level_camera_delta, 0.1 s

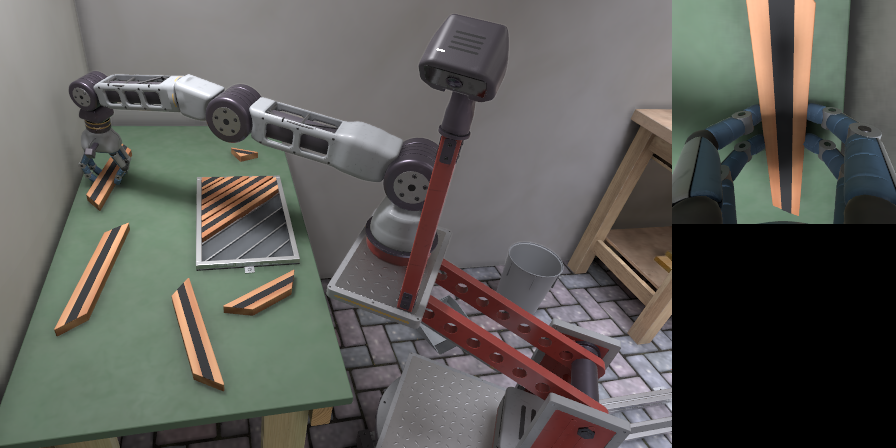R -551 742 1140, -5 100 8, -100 -4 -7, 39, tips 18 -27 146, 18 28 146, -18 28 146, -18 -27 146. Base. Camera 767, 6 59 80, 99 -11 0

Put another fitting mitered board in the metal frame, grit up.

R504472499500500500485t500522491i500467487m500469487r500532487 B500500500
